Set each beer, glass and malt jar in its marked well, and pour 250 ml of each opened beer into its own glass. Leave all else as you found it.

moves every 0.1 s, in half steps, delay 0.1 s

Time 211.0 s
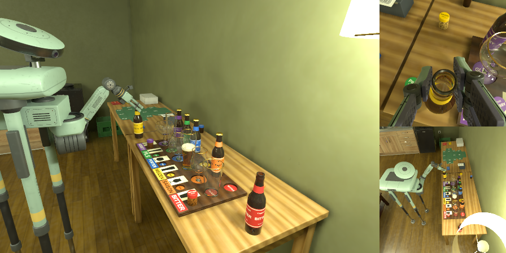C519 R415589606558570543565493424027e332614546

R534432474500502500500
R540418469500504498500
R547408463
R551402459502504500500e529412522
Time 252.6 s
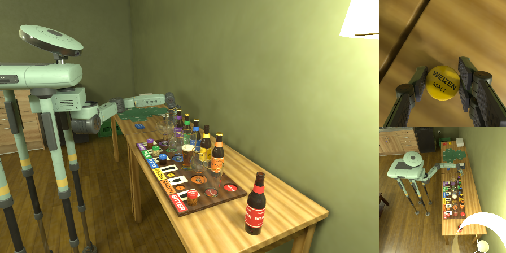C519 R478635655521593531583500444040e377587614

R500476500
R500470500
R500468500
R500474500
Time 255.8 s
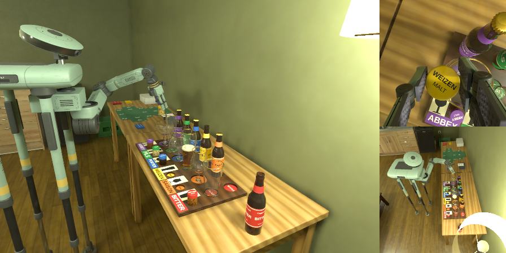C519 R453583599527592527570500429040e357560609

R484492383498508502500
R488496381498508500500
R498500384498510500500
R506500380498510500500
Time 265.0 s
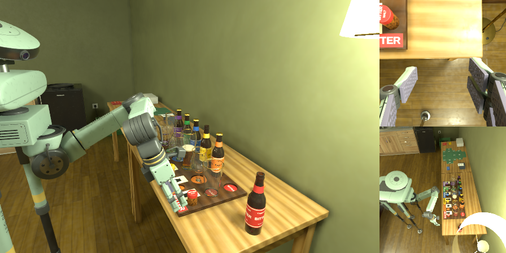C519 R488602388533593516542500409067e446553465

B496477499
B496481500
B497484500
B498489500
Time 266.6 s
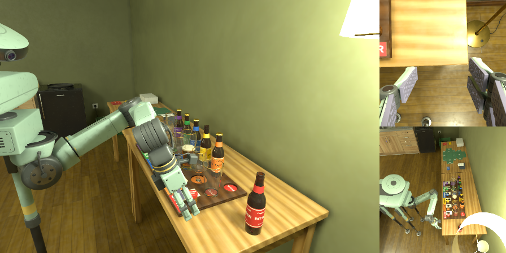C519 R501604388536592515539500408067e443558463

R578512586502508494500
R576512584502506494500
R578512586502506494500
R576512584502506494500
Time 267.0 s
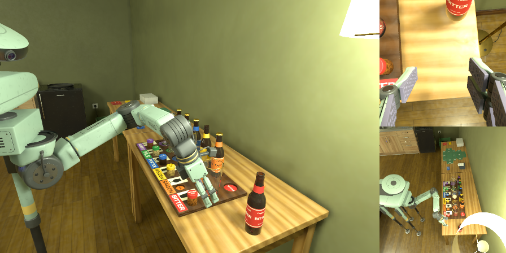C519 R517607406539591515535500406067e440563470

R576512584502506494500
R578512586502506494500
R577512582500506494500
R578512584500508494500
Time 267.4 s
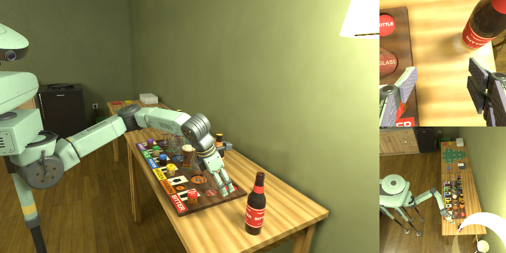C519 R535610426543589514530500405067e439568473

R577512582502508494500
R577512582502506494500
R579514580503506492500
R583516576501506492500
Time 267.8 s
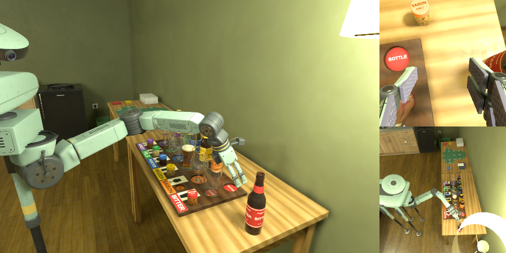C519 R549612441546588512526500403067e441572472

R586522566500506494500
R586526554500506494500
R585530542502506494500
R580532532502506494500
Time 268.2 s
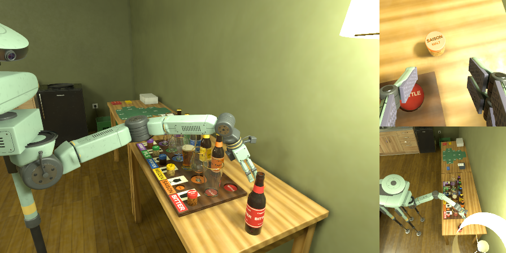C519 R569618456549586510521500402067e450578463

R565528519502506494500
R551524512
R530512504
hold
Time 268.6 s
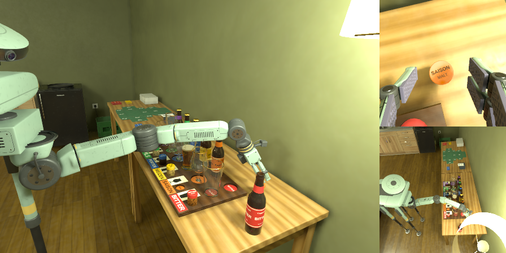C519 R579623459551585510518500402067e458582452

R502498496
R502500498500500498500
hold
R500500498
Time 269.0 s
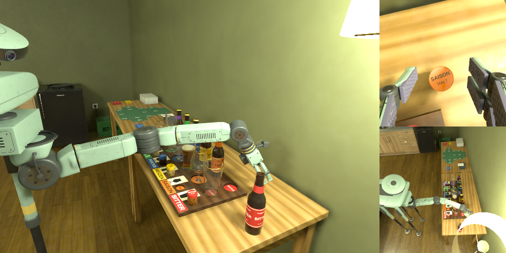C519 R579623459552585510518500402067e458582452

R500502498500500500497
R502516500
R506534502498500500496
R506546504
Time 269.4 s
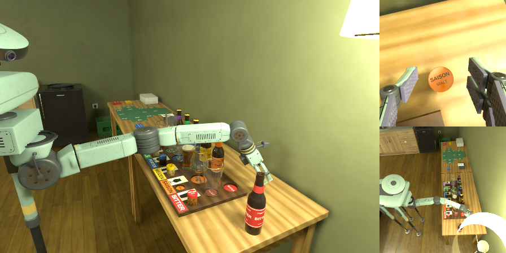C519 R579625459552585510518500402063e458584452

R508546505
R506540504
R504532500
R502518500
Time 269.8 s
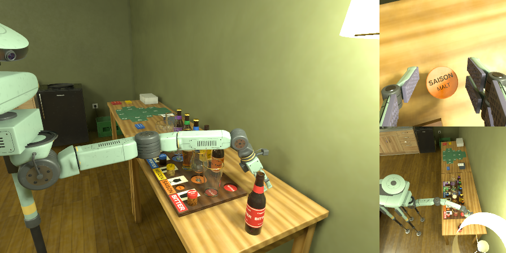C519 R581634460552585509518499402063e459588451

R500508500500500500497
hold
R500500500500500500467
hold
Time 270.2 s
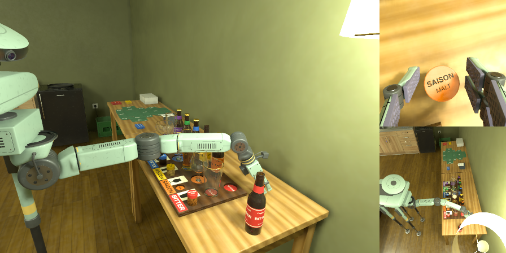C519 R581636460552585509518500402059e459588451

hold
hold
hold
hold
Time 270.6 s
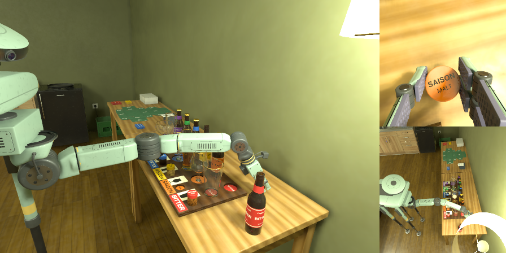C519 R581636460552585509518500402040e459588451

hold
hold
R500494500
R500486500
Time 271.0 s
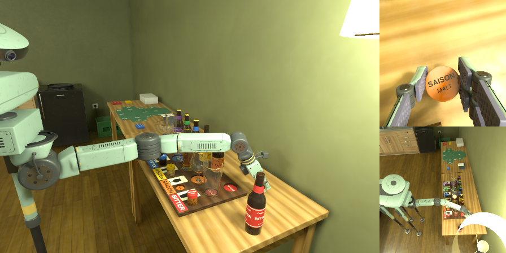C519 R581636460552585509518500402039e459588451

R500476500502500500500
R500472500
R500470500
R500472500
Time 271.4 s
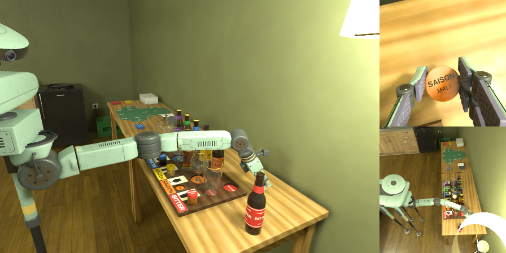C519 R581631460552585510518500402039e459586450

R500482500
hold
R500500500
hold
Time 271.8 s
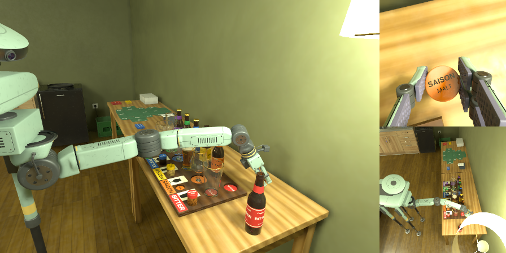C519 R581628460552585510518500402039e459584449

R498498500
R488482501
R476464502
R460440503498500500500
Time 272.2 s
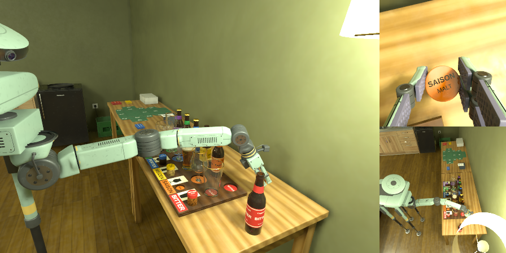C519 R579625460552585510518501402039e457583454

R450428503
R444418504
R440414504
R436410504e455460545
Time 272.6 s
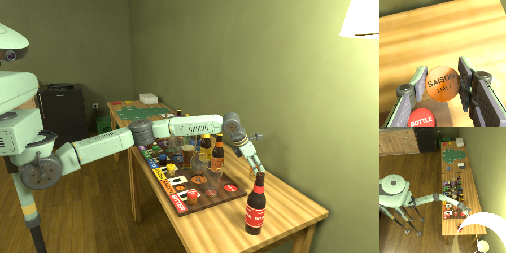C519 R569611461553585510518500402039e447575466

R429412505
R425420505
R415428506
R403450505
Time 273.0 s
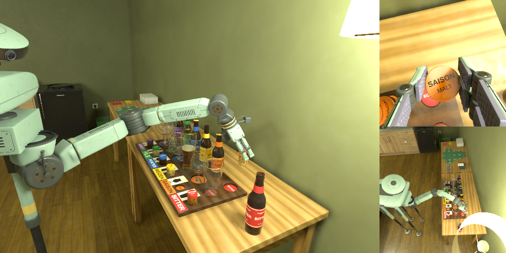C519 R555594461553585510518500402039e436567475

R395474507
R391490508
R391496508
R389500506
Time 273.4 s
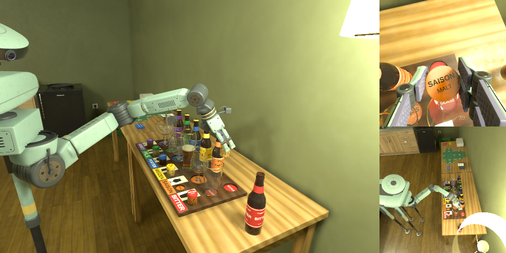C519 R533589463553584510518500402039e417565487

R389500506
R391504506
R391510508
R395528507
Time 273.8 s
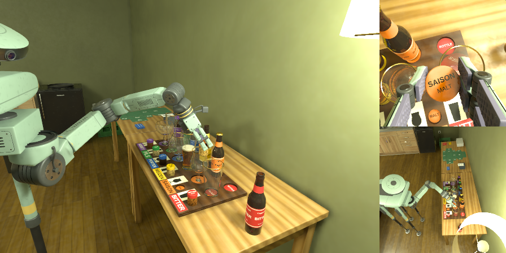C519 R508590465553584510518500402039e397566495

R407546506e418538522
R431570505e437548518
R458586503e457550513
R480598501e473550510
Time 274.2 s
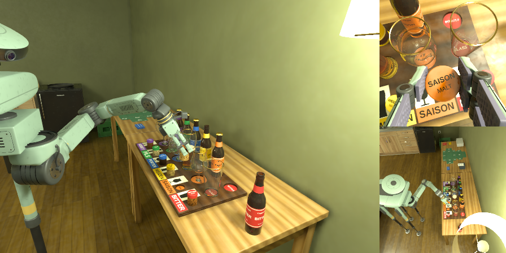C519 R494600466552585510518500402039e383575499

R492598499e487552507
R498594500
R500584500
R500570500
